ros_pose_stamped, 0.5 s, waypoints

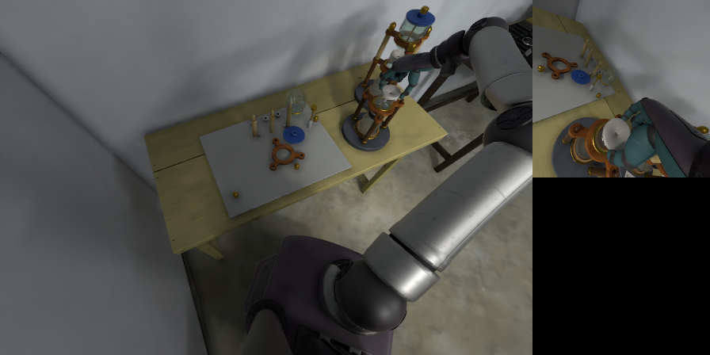R 700 -2 226, 0 0 -100, 26 97 0, 36, tips 15 11 125, 15 80 125, 6 45 62, -10 43 56, -22 42 51. Camera 2 176 749, 42 16 -89, 36 -93 0
pose: {position: {x: 0.6996, y: -0.0017, z: 0.2258}, orientation: {x: 0.130, y: 0.991, z: 0.000, w: 0.002}}
gripper: {position: 0.0361}
thumb: {thumb_x: 0.0150, thumb_y: 0.0112, thumb_z: 0.1245}
index: {index_x: 0.0147, index_y: 0.0796, index_z: 0.1254}
middle: {middle_x: 0.0061, middle_y: 0.0451, middle_z: 0.0624}
ring: {ring_x: -0.0100, ring_y: 0.0433, ring_z: 0.0557}
little: {little_x: -0.0218, little_y: 0.0416, little_z: 0.0511}

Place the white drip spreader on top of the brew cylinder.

pose: {position: {x: 0.7021, y: 0.0021, z: 0.2220}, orientation: {x: 0.135, y: 0.991, z: 0.001, w: -0.005}}
gripper: {position: 0.0211}
thumb: {thumb_x: 0.0157, thumb_y: 0.0232, thumb_z: 0.1233}
index: {index_x: 0.0159, index_y: 0.0670, index_z: 0.1235}
middle: {middle_x: 0.0061, middle_y: 0.0443, middle_z: 0.0629}
ring: {ring_x: -0.0102, ring_y: 0.0436, ring_z: 0.0554}
little: {little_x: -0.0212, little_y: 0.0407, little_z: 0.0519}
